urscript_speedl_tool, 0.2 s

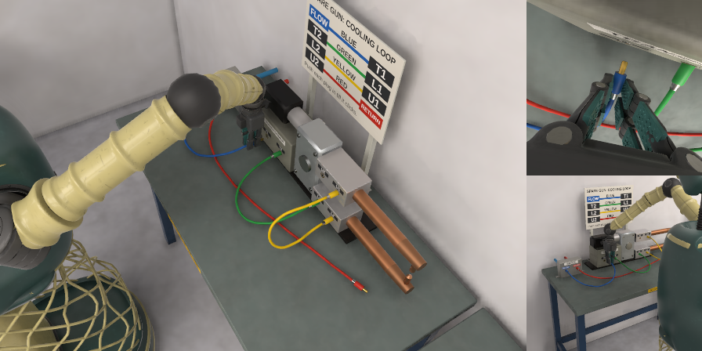R -30 1244 1164, -1 100 -1, 51 0 -86, 14. Camera 1321, 1 78 63, 100 -1 0

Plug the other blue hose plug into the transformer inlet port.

speedl(in_tool([0.031, -0.027, -0.003, 0.00, 0.00, 0.00]), a=5)
rq_move(255)
